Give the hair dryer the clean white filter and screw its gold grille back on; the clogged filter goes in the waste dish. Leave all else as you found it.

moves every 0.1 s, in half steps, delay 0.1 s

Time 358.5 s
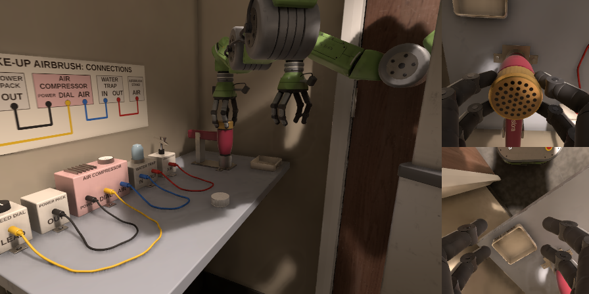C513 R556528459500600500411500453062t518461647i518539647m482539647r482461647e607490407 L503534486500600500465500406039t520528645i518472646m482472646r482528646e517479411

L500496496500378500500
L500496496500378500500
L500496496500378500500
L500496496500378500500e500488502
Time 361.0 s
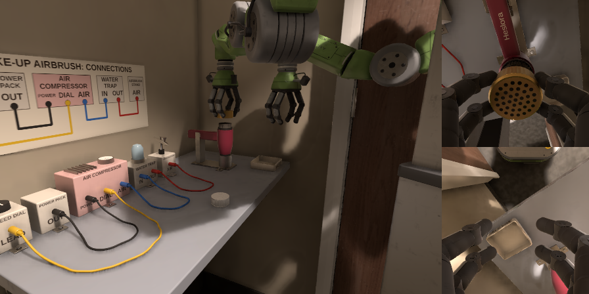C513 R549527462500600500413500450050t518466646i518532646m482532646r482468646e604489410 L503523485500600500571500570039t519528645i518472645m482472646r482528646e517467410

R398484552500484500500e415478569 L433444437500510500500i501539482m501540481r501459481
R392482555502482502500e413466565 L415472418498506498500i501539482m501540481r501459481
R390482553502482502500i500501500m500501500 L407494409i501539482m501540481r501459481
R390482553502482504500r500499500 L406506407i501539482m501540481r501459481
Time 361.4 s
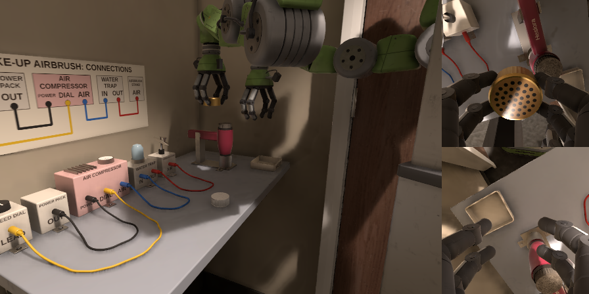C513 R529525473501600499420500440052t518466647i518534647m482534647r482467647e587484423 L489513473500600501575500566039t519528645i518472645m482472646r482528646e513466402

R392482557502482504500 L410510405i501539482m501540481r501459481
R404496552502484504500 L416510402i501539482m501540481r501459481
R423518540502486504500 L420510398i501539482m501540481r501459481
R452534524 L425510394i501539482m501540481r501459481
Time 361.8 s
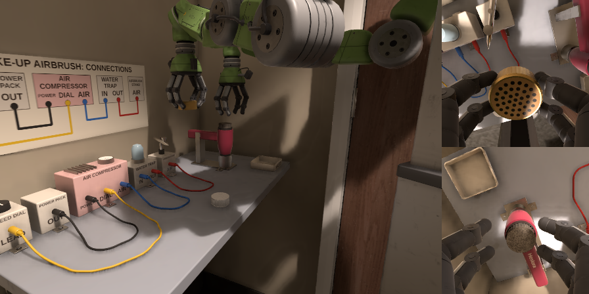C513 R507523484501600499427500431052t518466647i518534647m482534647r482466647e568476436 L471515454500600501575499566039t519528645i518473645m482472646r482528646e508469389

R481540512502496502500 L431510391i501539482m501540481r501459481
R498538502 L435510387i501539482m501540481r501459481
R504534500 L439510384i501539482m501540481r501459481
R504524498 L443512386i501539482m501540481r501459481
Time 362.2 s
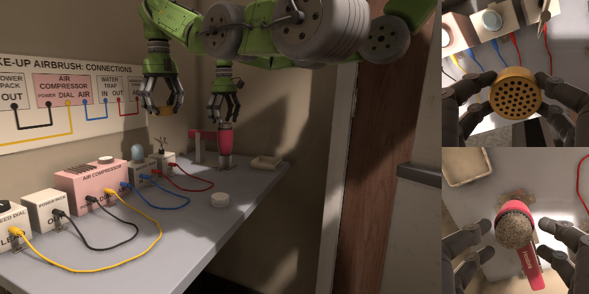C513 R503531486501600500429500429052t518466647i518534647m482534647r482466647e563477439 L456517432500600501575499566039t519528645i518473645m482472646r482528646e506476378

L445512386i501539482m501540481r501459481
L447510384i501539482m501540481r501459481
L449508382i501539482m501540481r501459481
L453508381i501539482m501540481r501459481
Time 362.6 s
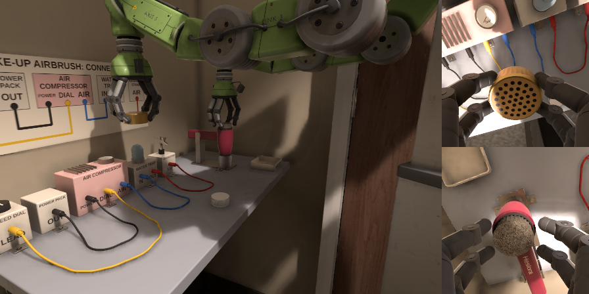C513 R503534486500600500429500429052t518466647i518534647m482534647r482466647e564479439 L444519409500600500575499566039t519528645i518473645m482472646r482528646e506481369

R504498500 L457508381i501539482m501540482r501459481
L461508385i501539482m501540482r501459481
L465508390i501539482m501540481r501459481
L471506410500500500500i501539482m501540481r501459481
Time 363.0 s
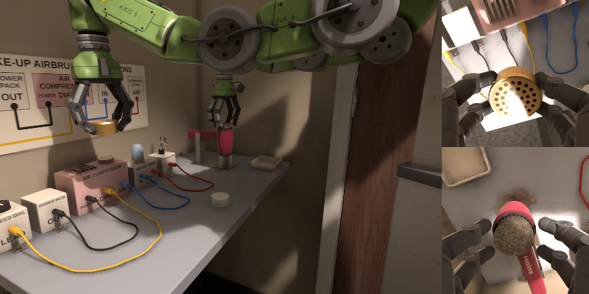C513 R503534486500600500429500429052t518466647i518534647m482534647r482466647e564479439 L435521385500600500575499566039t519528645i518473645m482472646r482528646e504483362

L479504433i501539482m501540482r501459481
L489502459i501539482m501540482r501459481
L499500482i501539482m501540482r501459481
Li501539482m501540482r501459481
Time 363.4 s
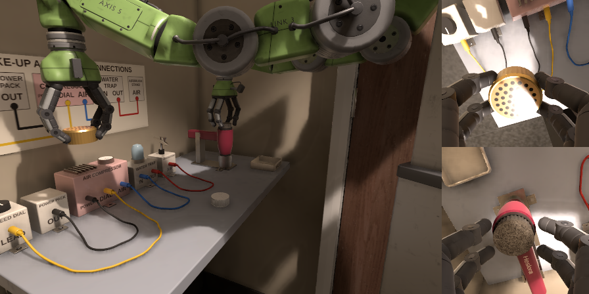C513 R503534486500600500429500429052t518466647i518534647m482534647r482466647e564479439 L431522372501600501575499566039t519528645i518473645m482472646r482528646e502484359

Li501539482m501540482r501459481
Li501539482m501540482r501459481
Li502539482m501540482r501459481
Li502539482m501540482r501459481
R504498498 L504498500i502539482m502540482r501459481
Li502539482m502540482r501459481e496520502
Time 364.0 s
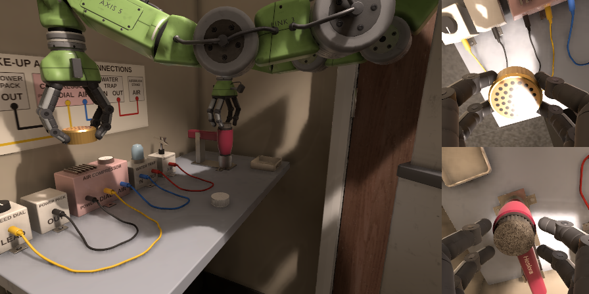C513 R503534486500600500429500429052t518466647i518534647m482534647r482466647e564479439 L431522372501600500575499566039t519528645i518473645m482472646r482528646e502485359

R504498500 Li502539482m502540482r501459481
Li502539482m502540482r502459481
Li502539482m502540481r502459480
Rt500504500i500497500m500497500r500503500 Li502539482m502540481r502459480
Rt500509500i500492500m500492500r500509500 Li502539482m502540482r502459481
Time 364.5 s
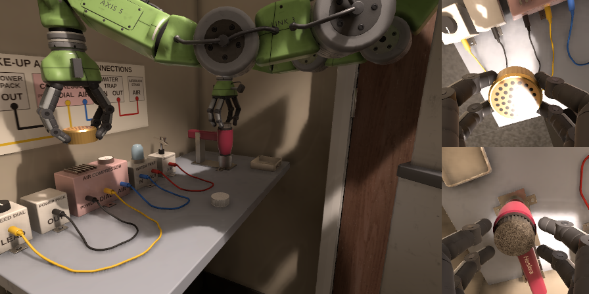C513 R503534486500600500429500429052t518466647i518534647m482534647r482466647e564479439 L431522372501600500575499566039t519528645i518473645m482472646r482528646e503485359

Rt500513500i500488500m500488500r500512500 Li502539482m502540482r502459481
Rt500512500i500488500m500488500r500512500 Li502539482m502540482r502459481
Rt500507500i500495500m500495500r500506500 Li502539482m502540482r502459481
Rt500503498r500502499 Li502539482m502540482r502459481
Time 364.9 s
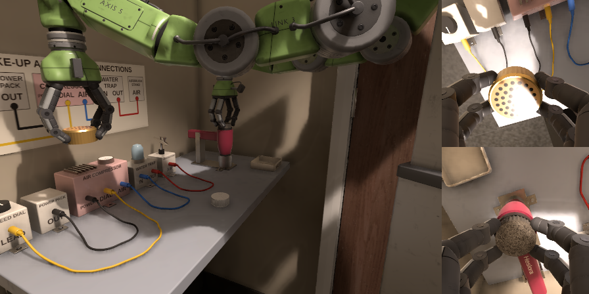C513 R503533486500600500429500429032t518477648i518525647m482524647r482476647e564479439 L431522372501600500575499566039t519528645i518472645m482472646r482528646e503485359

Rt500509496i500489496m500490496r500510496 Li502539482m502540482r502459481
Rt500514494i500480493m500481493r500518493 Li502539482m502540482r502459481
R504496498t500518493i500474490m500475490r500523491 Li502539482m502540482r502459481
R504482498 Li502539482m502540482r502459481
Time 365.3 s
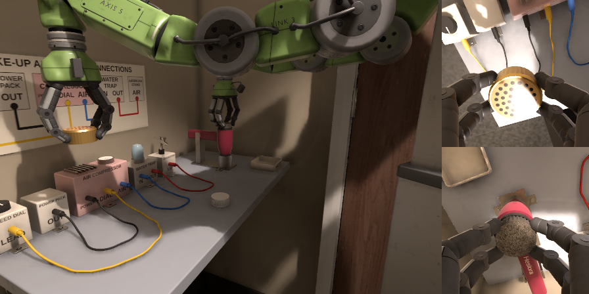C513 R503534486500600500429500429030t519478646i518524647m482523646r482478646e564479439 L431522372501600500575499566039t519528645i518472645m482472646r482528646e503485359

R504464500t499515495i500479493m500481494r500519494 Li502539482m502540481r502459480
R508440499t499512496i500483494m500486495r500515495 Li502539482m502540481r502459480
R520428500500496502500 Li502539482m502540482r502459481
R552450502500488500500t499513496i500481494m500484495r500516495 Li502539482m502540482r502459481
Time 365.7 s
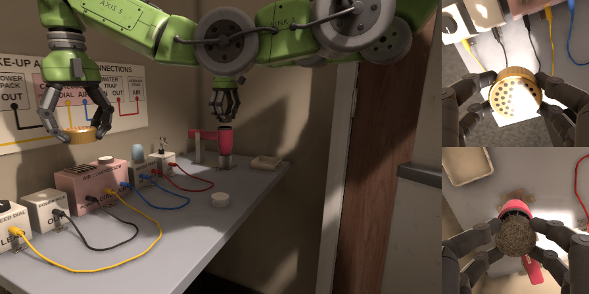C513 R504525486500600500429500429029t519478646i518524646m482522646r482478646e564476439 L431522372501600500575499566039t519528645i518472645m482472646r482528646e503485359

R586488501500482500500t499515495i500479492m500481493r500519493e524496496 Li502539482m502540482r502459481e492518503
R600528502500480500500t499517494i500477491m500479492r500521492 Li502539482m502540481r502459480
R602554502500480500500i500476491m500478492r500522492 Li502539482m502540481r502459480
R598570502500480498500 Li502539482m502540482r502459481
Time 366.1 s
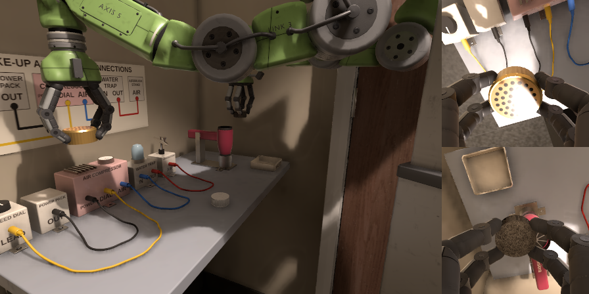C513 R520524487499600501439500421029t519479646i518524646m482522646r482479646e574477436 L431522372501600500575499566039t519528645i518472645m482472646r482528646e502487359

R591574503500480498500 Li502539482m502540482r502459481
R580584502500482500500t499512496i500483494m500485495r500514495 Lt499473490i502539482m502540482r502459481
R568590501500486500500 Li502539482m502540481r502459480
R548592500500490498500 Li502539482m502540481r502459480
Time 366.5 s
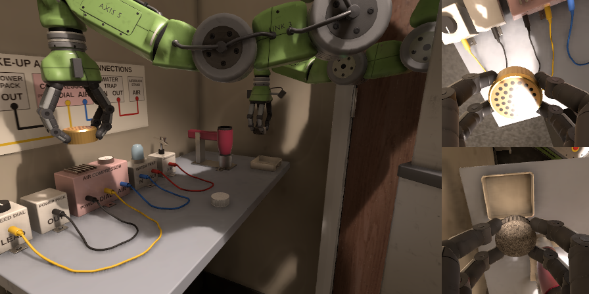C513 R537540487499600500450500414029t519478646i518524646m482522646r482479646e587488430 L431522372501600500575499566039t519528645i518472645m482472646r482528646e502487359

R530586502500494498500 Li502539482m502540482r502459481
R516568499t499513496i500481494m500484495r500516495 Li502539482m502540482r502459481
R508546499t499515495i500479493m500481494r500518494 Li502539482m502540482r502459481
R504522500t499513496i500481494m500484495r500516495 Li502539482m502540481r502459480
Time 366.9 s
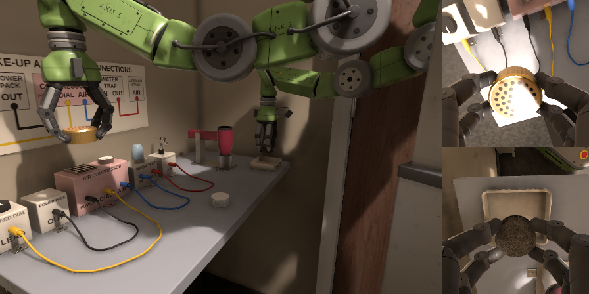C513 R542557488500600500453500412029t519478647i518524646m482522646r482479646e591496428 L431522373501600500575499566039t519528645i518473645m482472646r482528646e502487359

Ri501482494m501485495r501515495 Li502539482m502540481r502459480
R502498498t499512496 Li502539482m502540481r502459480
Li502539482m502540482r502459481
R502500500 Li502539482m502540482r502459481
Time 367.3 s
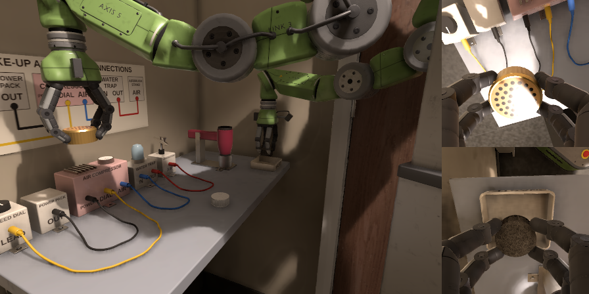C513 R542559488500600500453500412030t519478647i518524646m482522646r482478646e591498428 L431522372501600500575499566039t519528645i518472645m482472646r482528646e502487359

R502512500 Li502539482m502540481r502459480
R502524500 Li502539482m502540481r502459480
R502534500500498502500 Li502539482m502540481r502459480
R502538500 Li502539482m502540482r502459481
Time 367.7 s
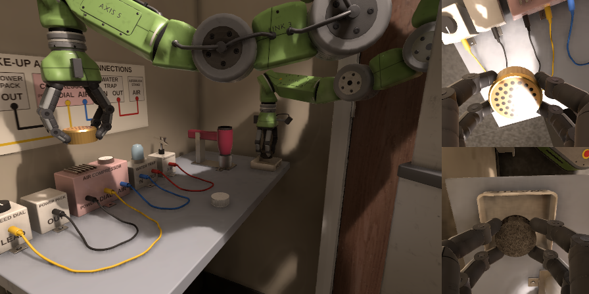C513 R542562488500600500453500412030t519478647i518524646m482522646r482478646e591499428 L431522372501600500575499566039t519528645i518472645m482472646r482528646e502487359

R502538498 Li502539482m502540482r502459481
R502530498 Li502539482m502540481r502459480
R502516500 Li502539482m502540481r502459480
R502506500 Li502539482m502540481r502459480
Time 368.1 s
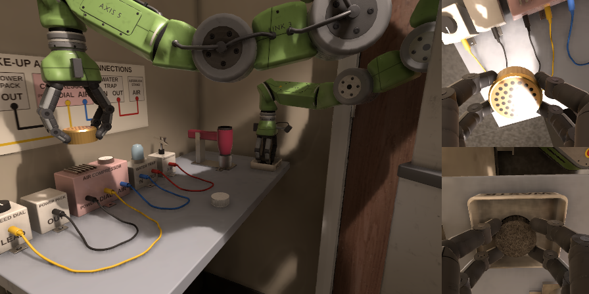C513 R542569488499600500454500411030t519478647i518524646m482522646r482478646e591501428 L431522372501600500575499566039t519528645i518472645m482472646r482528646e502487359

Li502539482m502540482r502459481
Rt499513496i501481494m501484495r501516495 Li502539482m502540482r502459481
Rt499511497i501485495m501487496r501513496 Li502539482m502540481r502459480
Rt500504499i500495499m500495499r500505499 Li502539482m502540481r502459480
Rt500499500i500501500m500501500r500499500 Li502539482m502540481r502459480
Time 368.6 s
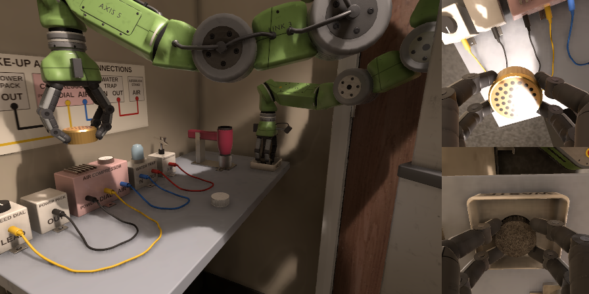C513 R542569488499600500454500411030t519478647i518524646m482522646r482478646e591501428 L431522372501600500575499566039t519528645i518472645m482472646r482528646e502487359

Rt500499500i500501500m500501500r500499500 Li502539482m502540482r502459481
Rt500498500i500502500m500502500r500498500 Li502539482m502540482r502459481
Rt500498500i500502500m500502500r500498500 Li502539482m502540481r502459480
Rt500495500i500504500m500505500r500495500 Li502539482m502540481r502459480
Rt499495500i500504500m500505500 Li502539482m502540481r502459480
Ri500502500m500503500 Li502539482m502540482r502459481
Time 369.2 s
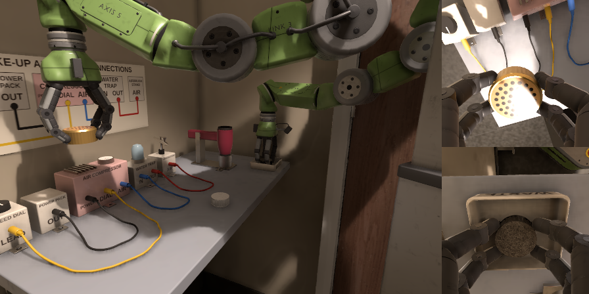C513 R542570488499600500454500411037t519474647i518527647m482526646r482475647e591501428 L431522372501600500575499566039t519528645i518472645m482472646r482528646e502487359

Rt499499500 Li502539482m502540482r502459481
R502494500i500499500 Li502539482m502540481r502459480
R502480500 Li502539482m502540481r502459480
R502460498 Li502539482m502540481r502459480
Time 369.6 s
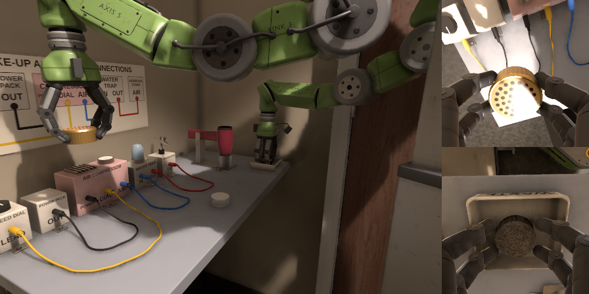C513 R542569488499600500454500411043t518471647i518530647m482529647r482471647e592501428 L431522372501600500575499566039t519528645i518473645m482472646r482528646e502487359

R497434488 Li502539482m502540482r502459481
R490418473 Li502539482m502540482r502459481
R471430442 Li502539482m502540482r502459481
R453458411 Li502539482m502540481r502459480
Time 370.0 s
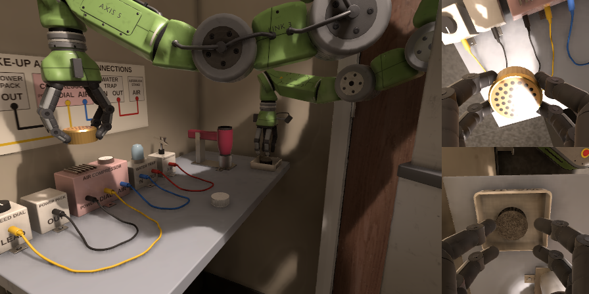C513 R541555484499600501454500411042t518471647i518529647m482529646r482471647e592498425 L431522373501600500575499566039t519528645i518473645m482472646r482528646e502487359

R443482392 Li502539482m502540481r502459480
R441494386 Li502539482m502540482r502459481
R441500386 Li502539482m502540482r502459481
R443500386 Li502539482m502540482r502459481
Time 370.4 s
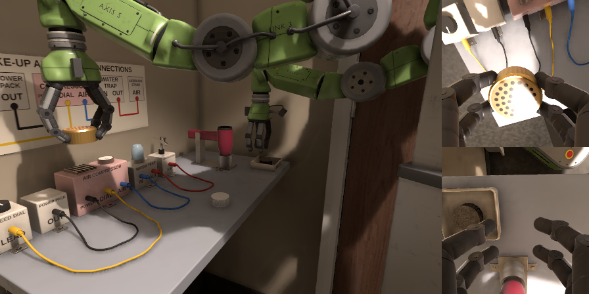C513 R530552466499600501454501411042t518471647i518529647m482529646r482471647e591499418 L431522372501600500575499566039t519528645i518473645m482472646r482528646e502487359

R443498388 Li502539482m502540481r502459480
R443500388498500500500e480494474 Li502539482m502540481r502459480
R441500388e474492474 Li502539482m502540482r502459481
R441500388e468496474 Li502539482m502540482r502459481
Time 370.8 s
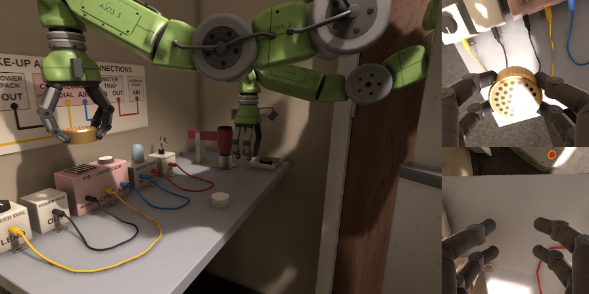C513 R518552443500600501454501411042t518471647i518529647m482529646r482471647e588499411 L431522372501600500575499566039t519528645i518473645m482472646r482528646e502487359

R441500388 Li502539482m502540482r502459481
R443500390 Li502539482m502540481r502459480
R448510398 Li502539482m502540481r502459480
R455522415 Li502539482m502540482r502459481
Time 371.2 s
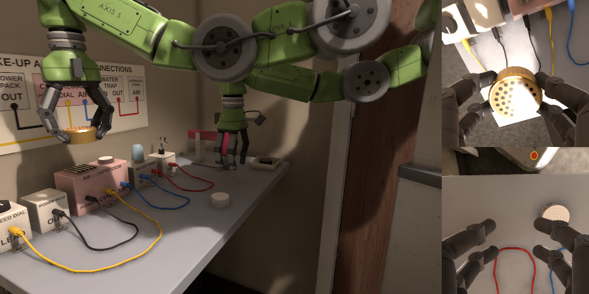C513 R506552420500600501454501411042t518471647i518529647m482529647r482471647e581499406 L431522372501600500575499566039t519528645i518472645m482472646r482528646e502487359

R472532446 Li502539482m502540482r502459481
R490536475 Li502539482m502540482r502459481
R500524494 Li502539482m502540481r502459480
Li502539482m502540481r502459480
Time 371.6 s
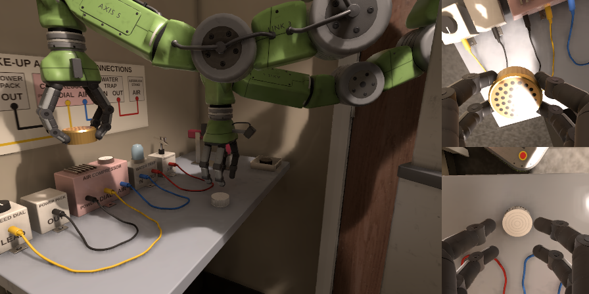C513 R499558407500600500454501411042t518471647i518529647m482529647r482471647e576500402 L431522372501600500575499566039t519528645i518473645m482472646r482528646e502487359

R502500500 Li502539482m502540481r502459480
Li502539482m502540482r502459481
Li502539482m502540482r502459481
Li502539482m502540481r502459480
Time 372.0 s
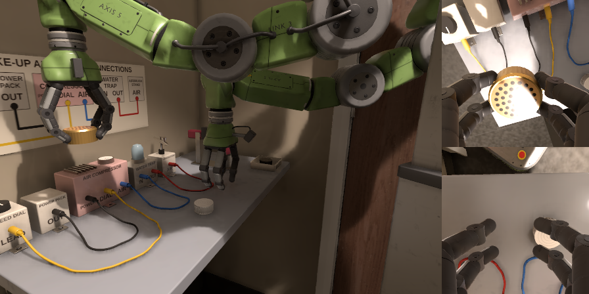C513 R499559407500600500454500411042t518471647i518529647m482529647r482471647e576501402 L431522372501600500575499566039t519528645i518473645m482472646r482528646e502487359

R498498494t500495500i500505500m500505500r500495500 Li502539482m502540481r502459480
R489498485 Li502539482m502540481r502459480
R474500472 Li502539482m502540481r502459480
R459502459 Li502539482m502540481r502459480
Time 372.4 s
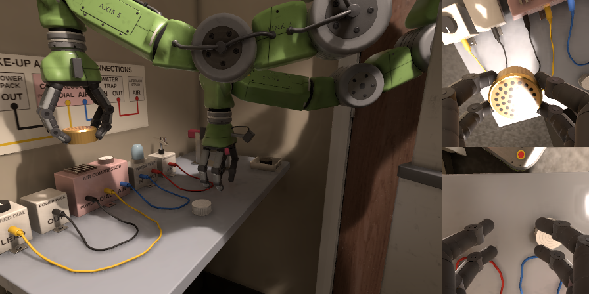C513 R498559406500600500454500411048t518467647i518532647m482532646r482468647e575500402 L431522372501600500575499566039t519528645i518473645m482472646r482528646e502487359

R456510455 Li502539482m502540481r502459480
R465526463500500500500r500499500 Li502539482m502540481r502459480
R482538479 Li502539482m502540481r502459480
R495536492 Li502539482m502540481r502459480
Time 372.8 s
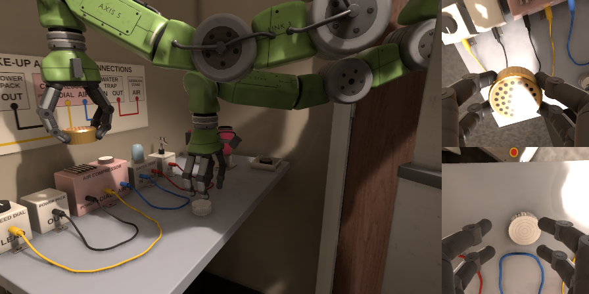C513 R489562398500600500454500411051t518466647i518534647m482534646r482467647e566498399 L431522372501600500575499566039t519528645i518472645m482472646r482528646e502487359

R502528500 Li502539482m502540481r502459480
R504524500 Li502539482m502540481r502459480
R502518500 Li502539482m502540481r502459480
R502510500 Li502539482m502540481r502459480
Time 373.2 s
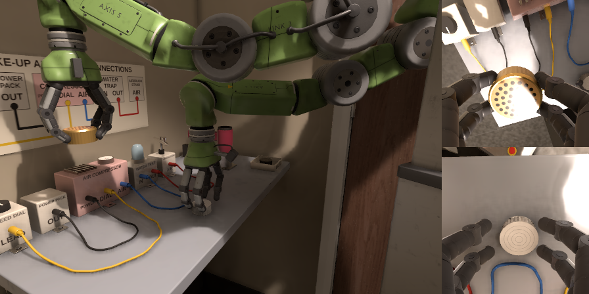C513 R488569397500600500454500411051t518466647i518534647m482534646r482466646e565499399 L431522373501600500575499566039t519528645i518472645m482472646r482528646e502487359

Li502539482m502540481r502459480
Li502539482m502540481r502459480
Li502539482m502540481r502459480
R502498498 Li502539482m502540481r502459480
R498498494 Li502539482m502540481r502459480
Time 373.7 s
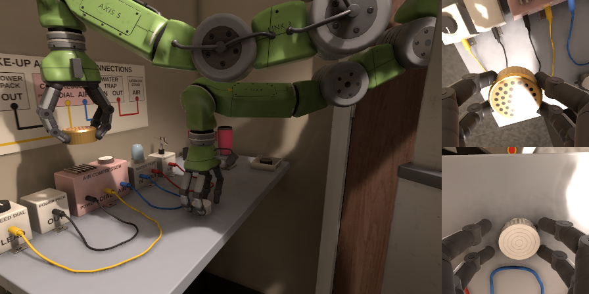C513 R488570397500600500454500411051t518466647i518534647m482534646r482466646e565500399 L431522372501600500575499566039t519528645i518472645m482472646r482528646e502487359

R495498492 Li502539482m502540481r502459480
Li502539482m502540481r502459480
Li502539482m502540481r502459480
Li502539482m502540481r502459480
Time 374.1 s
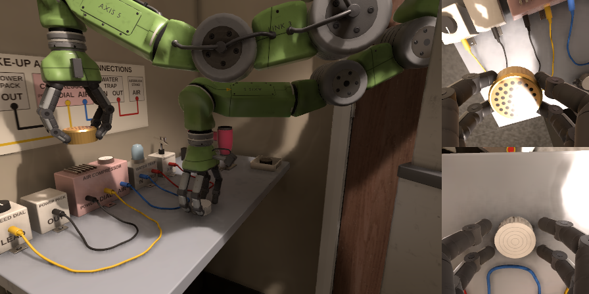C513 R487570396500600500454500411051t518466647i518534647m482534646r482466646e564499398 L431522372501600500575499566039t519528645i518472645m482472646r482528646e502487359

Li502539482m502540481r502459480
Rt500506500i500494500m500495500r500505500 Li502539482m502540481r502459480
Rt500512500i500489500m500489500r500511500 Li502539482m502540481r502459480
Rt500513500i500488500m500488500r500512500 Li502539482m502540481r502459480
Rt500506500i500490500m500489500r500511500 Li502539482m502540481r502459480
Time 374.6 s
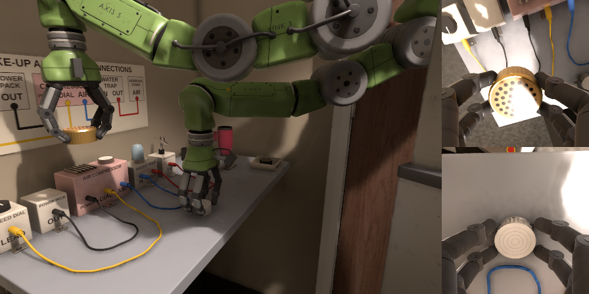C513 R487570396500600500454500411037t518474647i518527647m482527647r482472647e564499398 L431522372501600500575499566039t519528645i518472645m482472646r482528646e502487359

Ri500495500m500501500r500505500 Li502539482m502540481r502459480
Rt500505498i500495498m500494498r500505498 Li502539482m502540481r502459480
Rt500512496i500487495m500486495r500514495 Li502539482m502540481r502459480
Rt500518493i500479491m500476491r500522491 Li502539482m502540481r502459480
